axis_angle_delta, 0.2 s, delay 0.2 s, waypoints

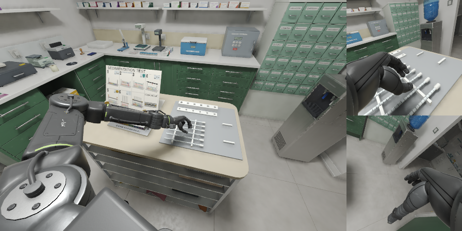R 416 -340 1177, 0 0 -100, 88 -48 0, 81, tips 13 -10 103, 18 89 104, 3 90 105, -11 90 102, -24 88 86. L 545 211 962, 18 -55 -81, -97 2 -23, 21, tips 12 -23 104, 20 -56 106, 5 -56 105, -8 -34 56, -18 -33 50. Base. Head 31 42. Camera 125 44 1461, 63 39 -67, 52 -85 0

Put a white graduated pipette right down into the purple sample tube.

right position: -0.1 0.0 0.0; rotation: 0.97 0.24 0.04 0.5; middle: 0.0 0.0 0.0; ring: 0.0 0.0 0.0
left position: 0.6 -10.6 -1.4; rotation: 0.70 0.52 0.49 24.8; thumb: 0.0 0.0 0.0; index: 0.0 0.1 -0.1; ring: 0.0 0.0 0.0; little: 0.0 0.0 0.0
base: 0.0 0.0 0.0
head: 0.1 0.0
